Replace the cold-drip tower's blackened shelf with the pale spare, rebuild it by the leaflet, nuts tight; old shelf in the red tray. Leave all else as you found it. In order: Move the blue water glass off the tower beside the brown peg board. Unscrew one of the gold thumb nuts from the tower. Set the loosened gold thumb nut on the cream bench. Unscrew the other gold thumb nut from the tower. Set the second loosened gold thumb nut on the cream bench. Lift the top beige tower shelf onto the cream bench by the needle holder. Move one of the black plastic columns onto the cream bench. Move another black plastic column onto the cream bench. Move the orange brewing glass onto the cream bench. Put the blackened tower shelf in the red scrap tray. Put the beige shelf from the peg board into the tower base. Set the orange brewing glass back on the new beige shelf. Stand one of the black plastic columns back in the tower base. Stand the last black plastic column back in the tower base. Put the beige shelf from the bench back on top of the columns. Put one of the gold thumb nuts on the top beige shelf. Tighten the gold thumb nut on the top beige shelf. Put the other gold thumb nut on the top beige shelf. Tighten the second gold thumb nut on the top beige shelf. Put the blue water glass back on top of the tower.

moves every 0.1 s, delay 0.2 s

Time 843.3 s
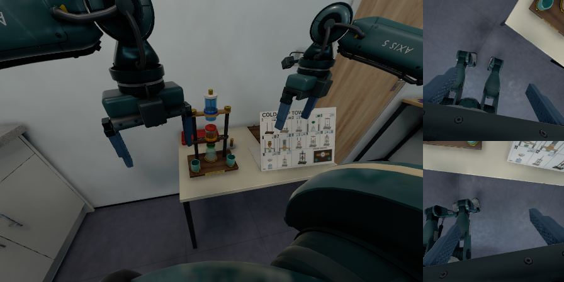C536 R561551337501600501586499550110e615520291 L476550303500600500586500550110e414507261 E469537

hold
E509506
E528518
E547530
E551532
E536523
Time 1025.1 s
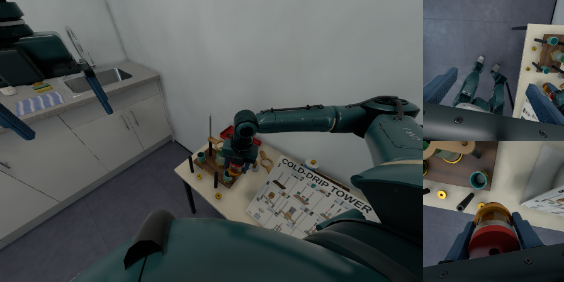C544 R524614328500600500594500466058e596548314 L437541301500600500580500561110e384506250 E482545

R481498530500509500500e477497513
R481499531501509500500
R482499530501509500500
R483500528500509500500
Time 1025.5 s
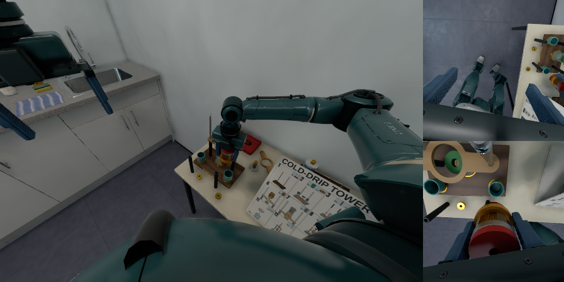C544 R516612341500600500589500453058e586548320 L437542301500600500580500561110e384506250 E482545

R487500529500510500500
R492500530501510500500
R499500532501508500500
R506500532501506500500
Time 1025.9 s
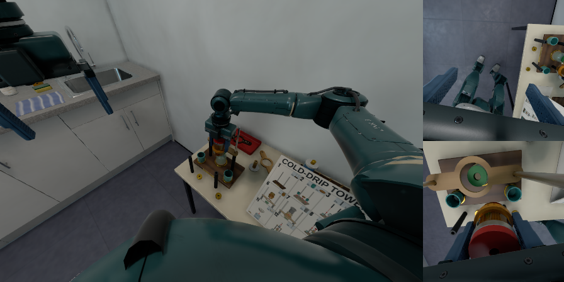C544 R511612353500600500581500441058e578549323 L437542301500600500580500561110e384506250 E482545

R511500527500505500500
R512500519500504500500
R507499510
hold
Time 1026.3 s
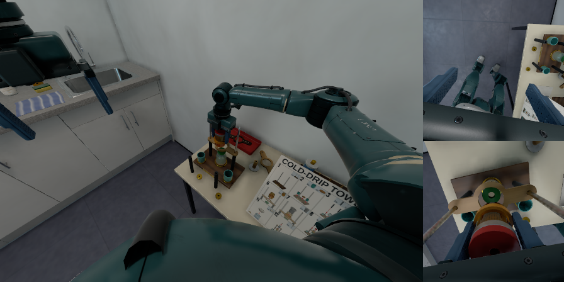C544 R514612365500600499576500435058e575549324 L437542301500600500580500561110e384506250 E482545

R500499500
hold
hold
hold
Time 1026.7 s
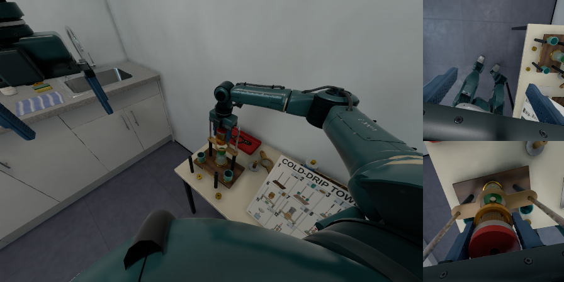C544 R515612366500600500576500435058e576549324 L437542301500600500580500561110e384506250 E482545

R502503502
R503507504
R503510503
R501510502
R501513501e499502500
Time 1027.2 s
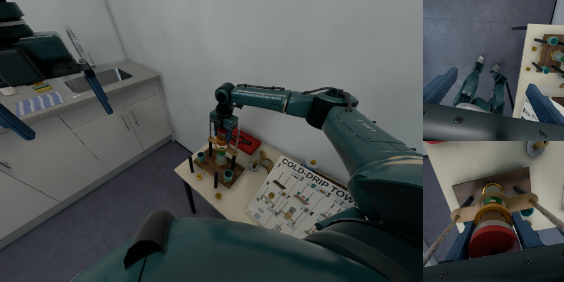C544 R516615367500600500576500435058e576550324 L437542301500600500580500561110e384506250 E482545

R500514500
R500509500
R500503500
hold
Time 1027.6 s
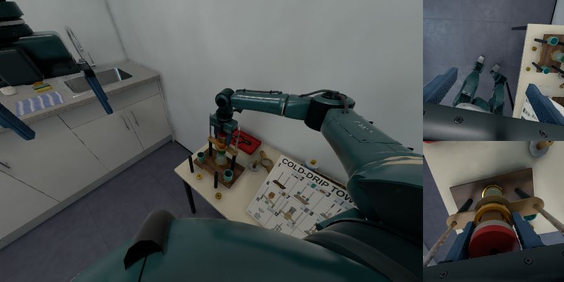C544 R516620367500600500576500435058e575551324 L437541301500600500580500561110e384506250 E482545

hold
R500505500
R500510500
R500512500
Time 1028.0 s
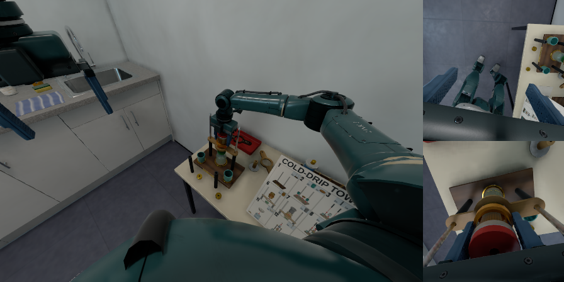C544 R516620367500600500576500435058e575552324 L437541301500600500580500561110e384506250 E482545

R500510500
R500506499
hold
hold
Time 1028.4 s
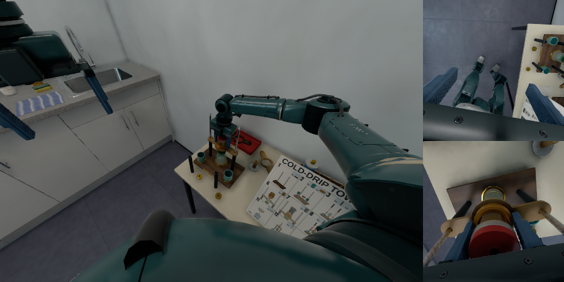C544 R516625367500600500576500435058e574554323 L437541301500600500580500561110e384506250 E482545

R500501500500500500514
R500500500
hold
hold
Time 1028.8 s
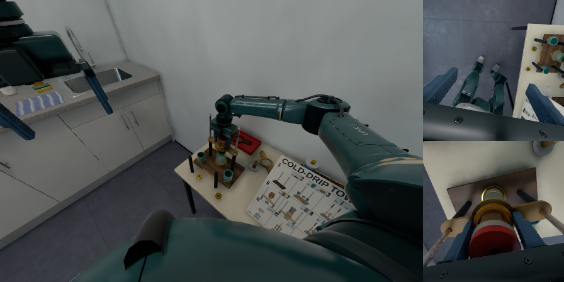C544 R516625367500600500576500435070e574554323 L437541301500600500580500561110e384506250 E482545

hold
R500485500
R500470500
R501462500
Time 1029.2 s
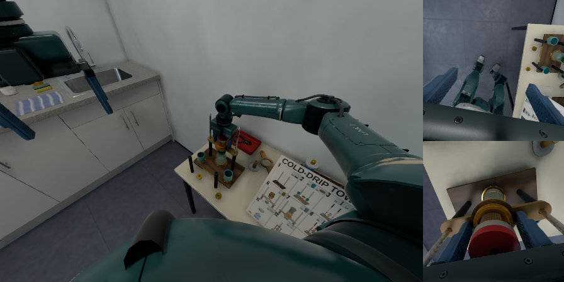C544 R516622367500600500576500435072e575553323 L437541301500600500580500561110e384506250 E482545

R498463498
R489472488e499486502
R478485477e493491503
R467502476e481502505
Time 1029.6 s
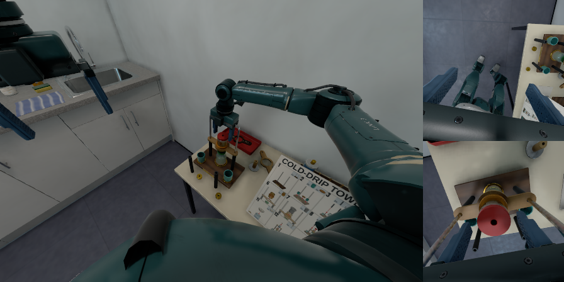C544 R514608365500600500576501435072e576547324 L437541301500600500580500561110e384506250 E482545

R460517482e470510506
R456527489e461513506
R457530495
R458531497
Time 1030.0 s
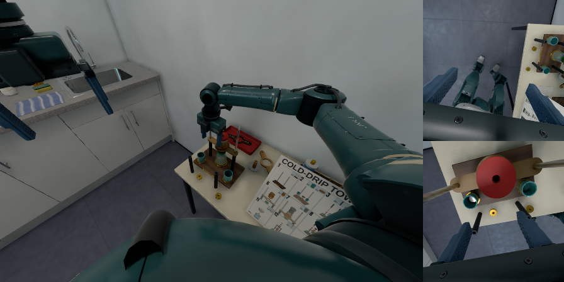C544 R498613357500600500576500435072e565550326 L437542301500600500580500561110e384506250 E482545

R458531497
R464527497
R472520498
R485510500
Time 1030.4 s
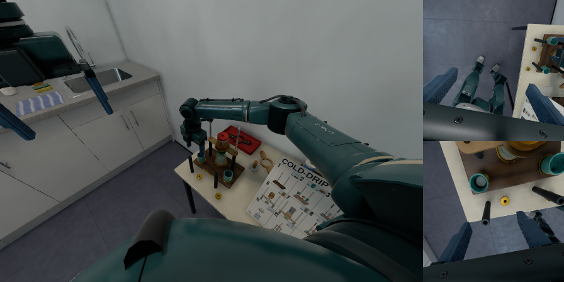C544 R481626356500600500576500435072e547557325 L437542301500600500580500561110e384506250 E482545

R495504500
hold
hold
R500516500500500500495
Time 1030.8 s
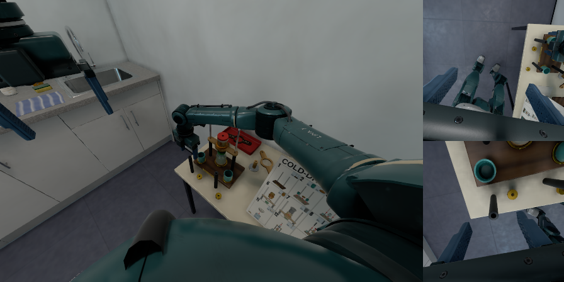C544 R477629356500600500576500435072e542559324 L437542301500600500580500561110e384506250 E482545

R500531500
R500534500e492514494
R500525501500500501495e492509497
R499521500
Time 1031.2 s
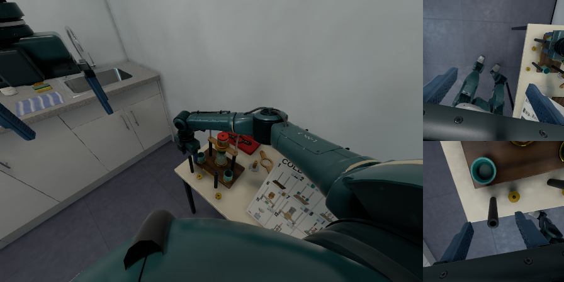C544 R477639356500600500576500435067e540563323 L437542301500600500580500561110e384506250 E482545

R499518499500500500495
R500511500
R500504500500500500495
hold
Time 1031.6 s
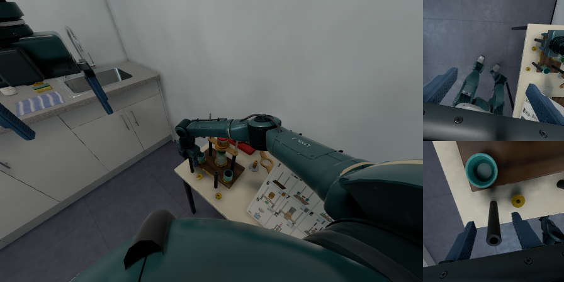C544 R477646356500600500576500435057e538566321 L437542301500600500580500561110e384506250 E482545

R500499500500500500495
hold
R500500500500500500495
hold
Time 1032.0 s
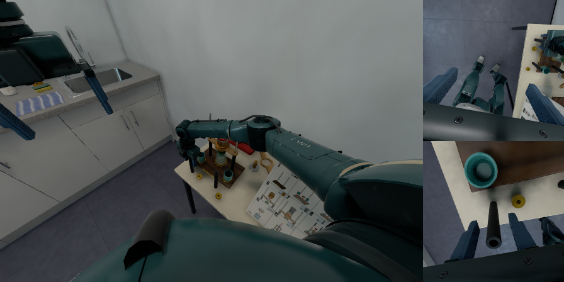C544 R477646356500600500576500435047e538567321 L437542301500600500580500561110e384506250 E482545

R500500500500500500460
R500500500500500500460
R500500500500500500467
hold
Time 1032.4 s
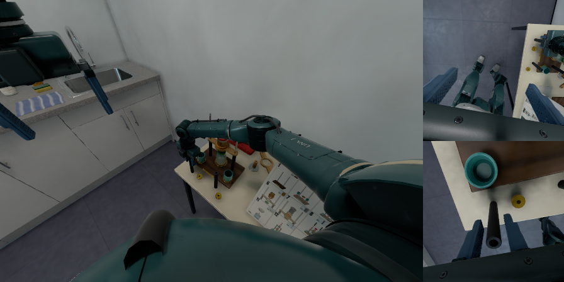C544 R477646356500600500576500435024e538567321 L437542301500600500580500561110e384506250 E482545

hold
hold
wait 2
R500489500
R501476501
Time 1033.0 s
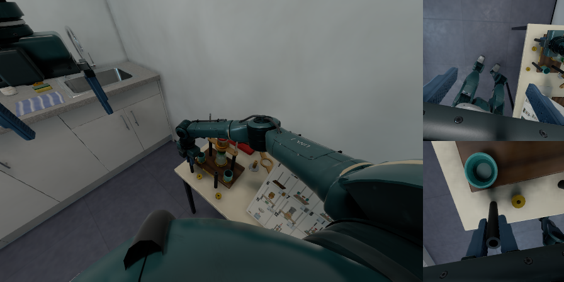C544 R477646356500600500576500435017e538567321 L437542301500600500580500561110e384506250 E482545

R503463502
R506455503
R508449505
R511447506e515471509
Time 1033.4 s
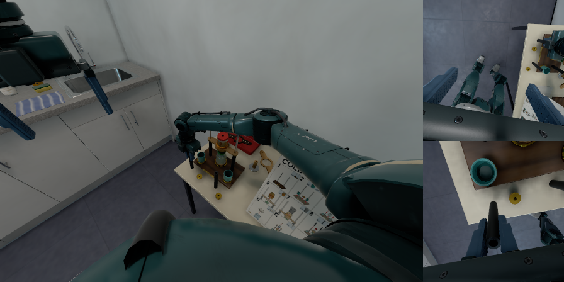C544 R478632357500600500576500435017e543560324 L437542301500600500580500561110e384506250 E482545

R513447506
R513447507
R513448507
R512448508
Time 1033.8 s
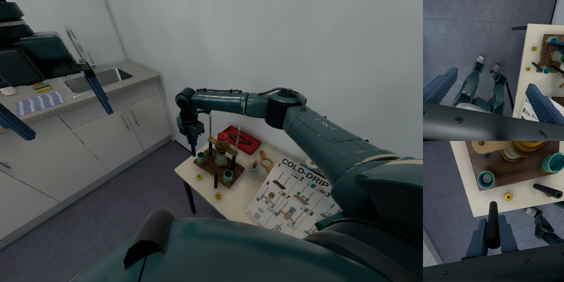C544 R483609360499600500576500435017e550548327 L437542301500600500580500561110e384506250 E482545

R513448509e509473502
R515448510e509471500
R518452513
R521453518500500499500
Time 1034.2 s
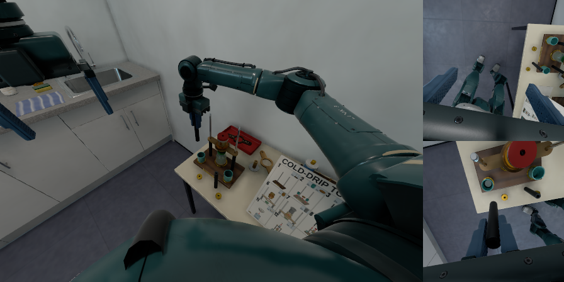C544 R489586363499600500576500435017e554537328 L437542301500600500580500561110e384506250 E482545

R524457523
R526462525
R524470523
R520477520
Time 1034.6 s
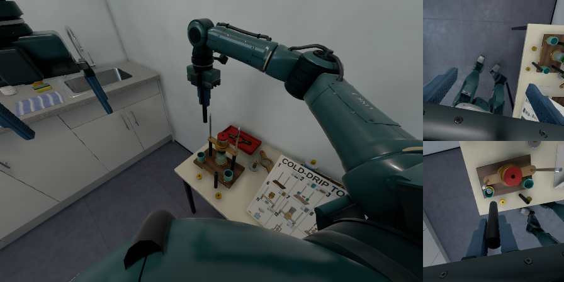C544 R499567372500600499576500435017e556528327 L437541301500600500580500561110e384506250 E482545

R511488511
hold
R500500501
hold
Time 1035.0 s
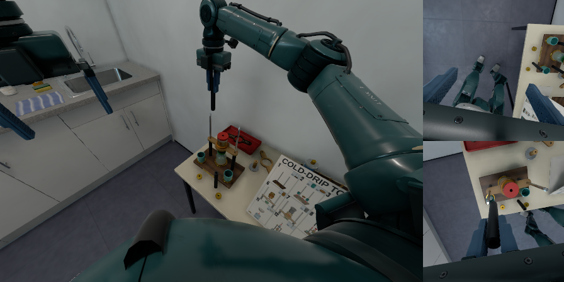C544 R505561377500600500576500435017e556525326 L437541301500600500580500561110e384506250 E482545

hold
R494508504
R489514507
R491514506
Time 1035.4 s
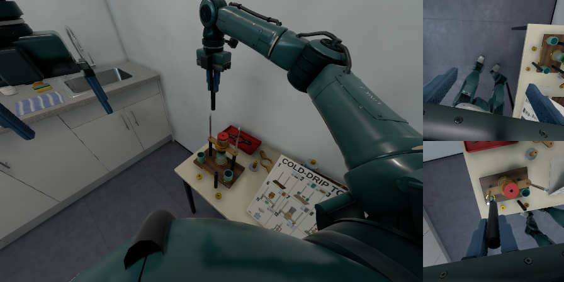C544 R504562378500600500576500435017e554526327 L437541301500600500580500561110e384506251 E482545

R497510503
R500508500
R501507500
R500504500
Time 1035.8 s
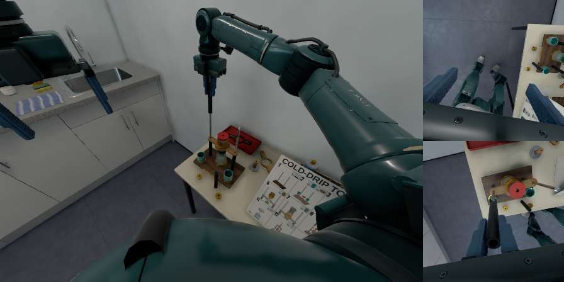C544 R502567379500600500576500435017e552528327 L437541301500600500580500561110e384506250 E482545

hold
hold
R500503500
R500506500
R500508500
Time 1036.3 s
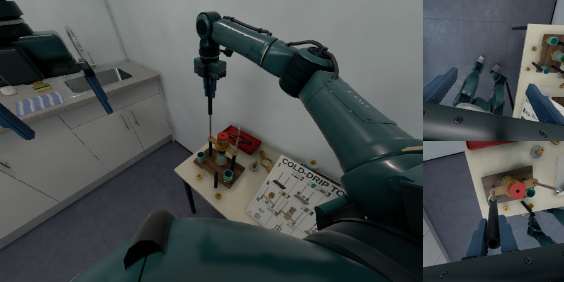C544 R502568379500600500576500435017e552529327 L437541301500600500580500561110e384506250 E482545

R500507500
R500505500
hold
hold
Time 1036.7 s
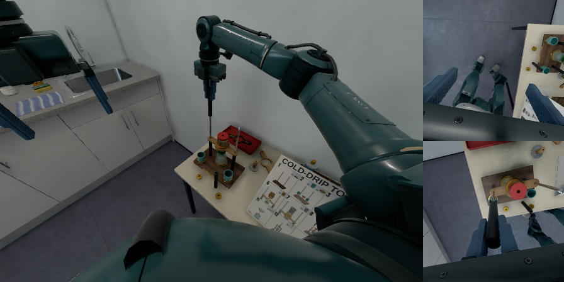C544 R502570379500600500576500435017e553530327 L437541301500600501580500561110e384506251 E482545

R500503501500506500500
R499502501500512500500e501497499
R499501500500514500500
R499501500500514500500
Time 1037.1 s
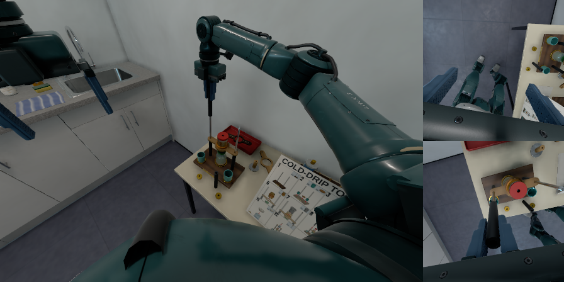C544 R502570379500600500570500429017e553529327 L437541301500600500580500561110e384506251 E482545

R500501499500514500500
R500501499500514500500
R501501500500514500500
R501501500500514500500
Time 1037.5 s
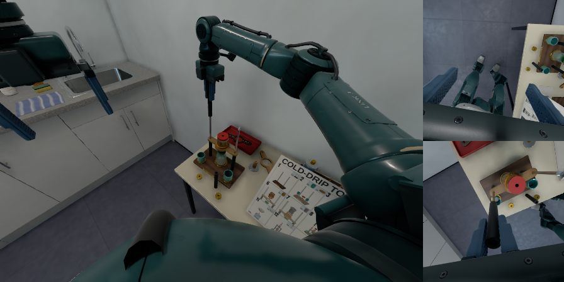C544 R502570379500600500551500414017e553529327 L437542301500600500580500561110e384506251 E482545

R501501501500514500500
R500500501500514500500
R500499501500514500500
R499499501501514500500
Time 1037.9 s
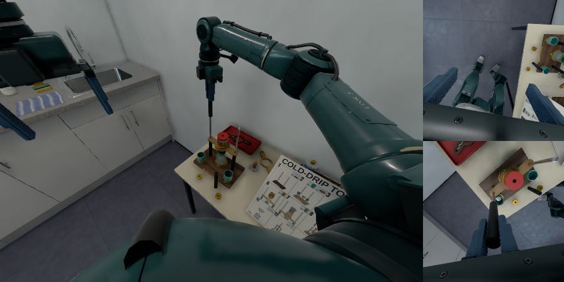C544 R502571379500600500535500406017e553530327 L437542301500600500580500561110e384506250 E482545

R499500501501514500500
R500500500500512500500
R500500500500508500500
hold
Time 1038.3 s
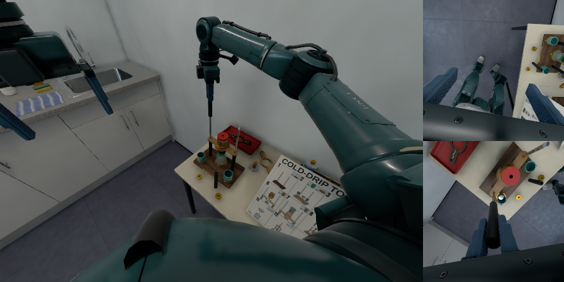C544 R502571379500600500515500401017e553530327 L437542301500600500580500561110e384506250 E482545

hold
R500501500
R500503500
hold
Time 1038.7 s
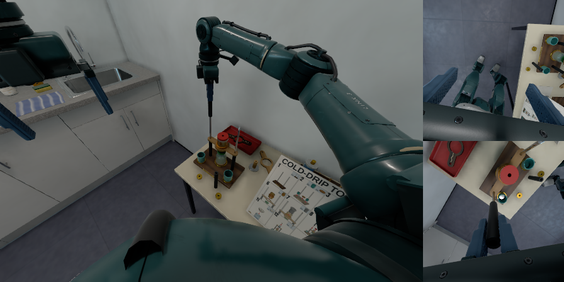C544 R502571379500600500512500401017e553530327 L437542301500600500580500561110e384506250 E482545

hold
hold
R500516499e505505500
R500533500e507512500
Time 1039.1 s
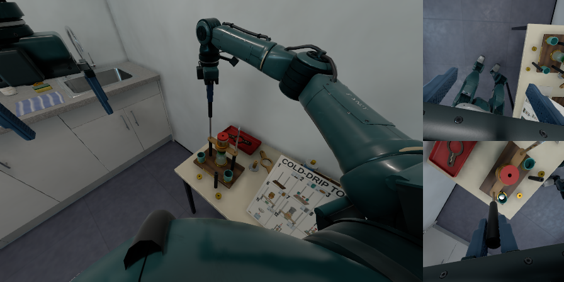C544 R502571379500600500512500401017e553530327 L437542301500600500580500561110e384506250 E482545

R500541500
R500541500500500501500
R500542500
R500542500
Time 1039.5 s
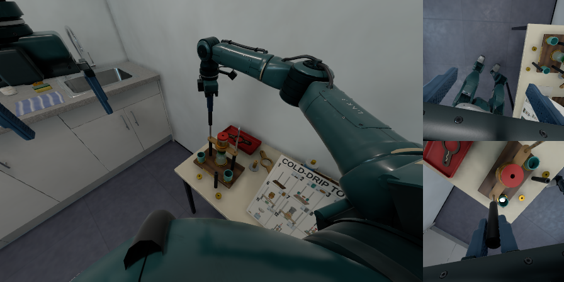C544 R502587379500600500512500401017e555537328 L437541301500600500580500561110e384506250 E482545

R499533500
R499525500
R499517500
R499512500
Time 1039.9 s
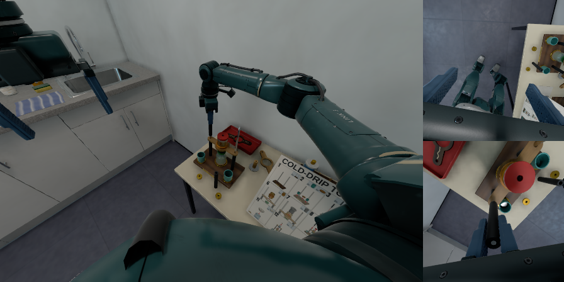C544 R502602379500600500512500401017e555545327 L437541301500600500580500561110e384506250 E482545

R500506500
R500502500
hold
hold
R499501500500500500515
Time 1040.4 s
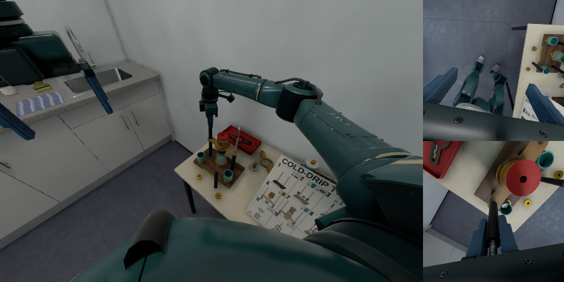C544 R502605380500600500513500401017e555546327 L437541301500600500580500561110e384506251 E482545

hold
R500500500
hold
hold
hold
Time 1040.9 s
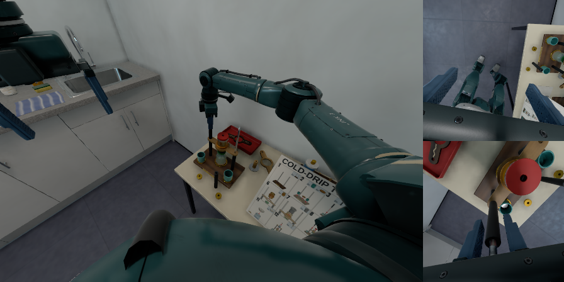C544 R502605379500600500513500401032e555546327 L437541301500600500580500561110e384506250 E482545

R500483500500500500508
R500466500e500482502
R500457500e499476501 Le500499500
R501458497
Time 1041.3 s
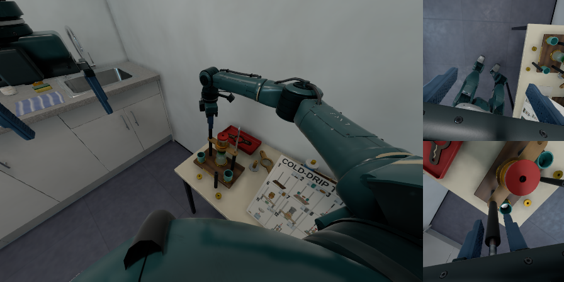C544 R502600379499600500512501401040e556543327 L437541301500600500580500561110e384506250 E482545

R503462486500496499500
R505470473500492499500
R506492468500488500500
R505515468499486500500
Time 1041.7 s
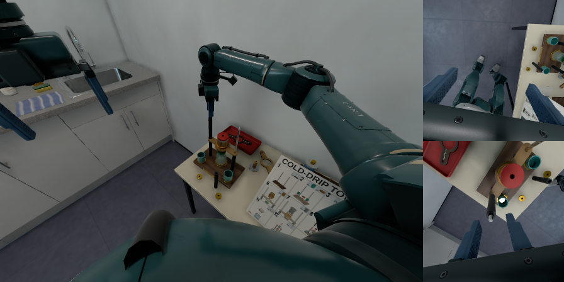C544 R502583375500600501517501401040e561535327 L437542301500600500580500561110e384506250 E482545

R505533469499485500500
R504541468499484500500e521516496
R505544467499484500500
R505543467499484500500
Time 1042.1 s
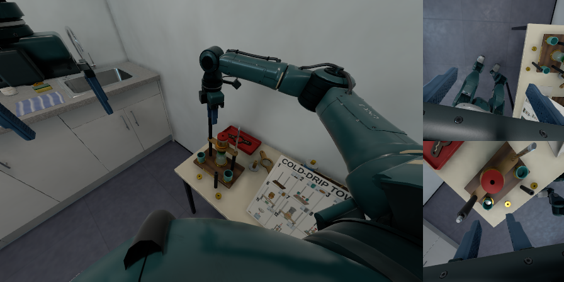C544 R505591362500600501537501407040e571541326 L437542301500600500580500561110e384506250 E482545

R505543468500484500500
R505544467500484501500
R505543468499485501500
R505542469499485500500
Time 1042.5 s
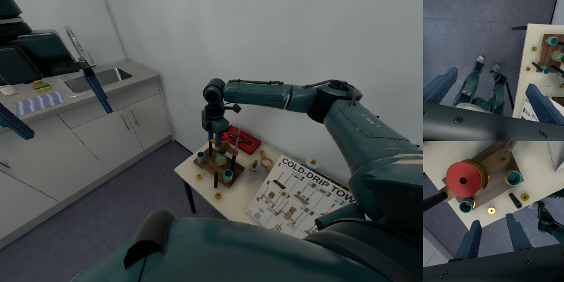C544 R506609348500600501558501418040e577549323 L437541301500600500580500561110e384506250 E482545

R503537472500487500500e504513496
R502528479500490500500
R502516488500494500500
hold
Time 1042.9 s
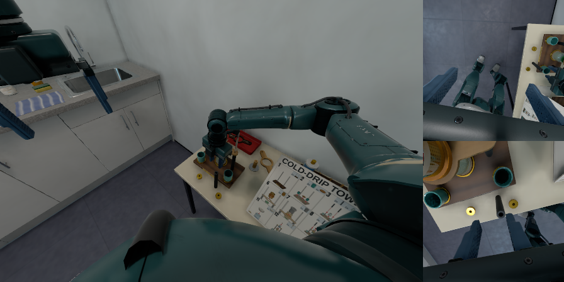C544 R508626335500600500573500432040e579555322 L437541301500600500580500561110e384506250 E482545

hold
hold
hold
R500516501
R499531501
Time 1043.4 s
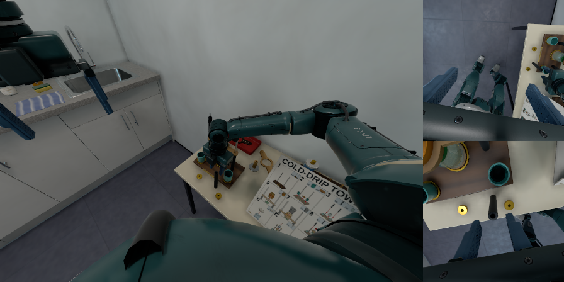C544 R508629333500600500576500435040e579556321 L437541301500600500580500561110e384506250 E482545

R499533499
R499526499
R500521500
R500519500
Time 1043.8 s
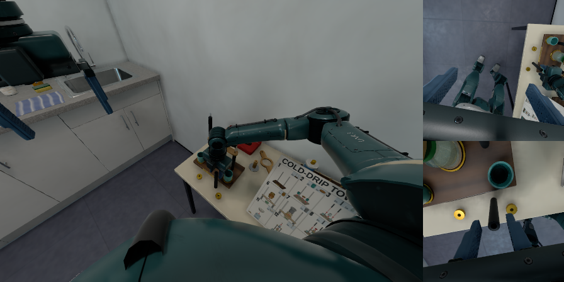C544 R508640333500600500575500434040e577562320 L437541301500600500580500561110e384506250 E482545

R500511500
R500504500
hold
hold
